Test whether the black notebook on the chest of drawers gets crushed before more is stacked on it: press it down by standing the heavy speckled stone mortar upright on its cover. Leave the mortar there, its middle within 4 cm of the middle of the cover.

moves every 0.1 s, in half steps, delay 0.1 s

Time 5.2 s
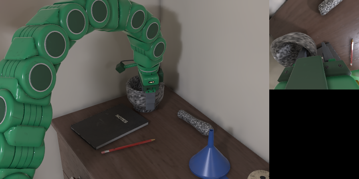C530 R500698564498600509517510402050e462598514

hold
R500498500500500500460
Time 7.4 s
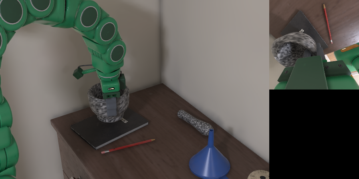C530 R471687536499600507517507402019e432582491

R498496500
hold
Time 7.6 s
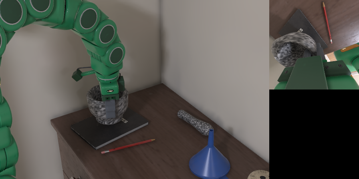C530 R470688535498600507517507402019e432582491

hold
R500500500
R500510500
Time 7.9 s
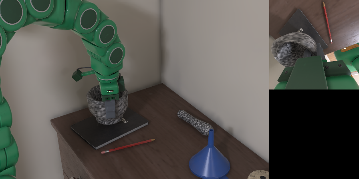C530 R470689536499600507517507402019e433582491

R500514500
R498512500
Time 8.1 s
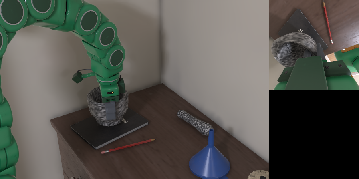C530 R470691536499600507517507402019e433583492

R498510500
R498506500
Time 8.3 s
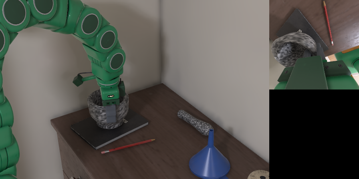C530 R470694535499600507517507402019e434585493

R500500502
hold
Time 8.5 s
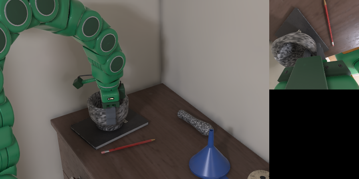C530 R470695535498600509516509402019e435585492

hold
R500504502502500500531
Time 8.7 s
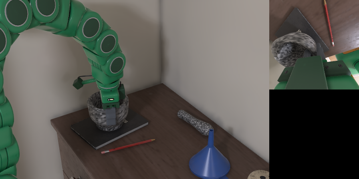C530 R470695535498600509516509402019e435585492

hold
hold
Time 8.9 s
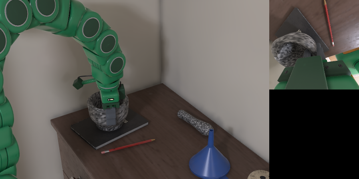C530 R470695536498600509516509402033e435585492

hold
hold
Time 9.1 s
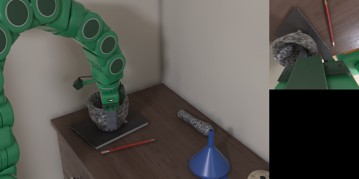C530 R470695536498600510516510402050e435585492

hold
R500492500
R500480500
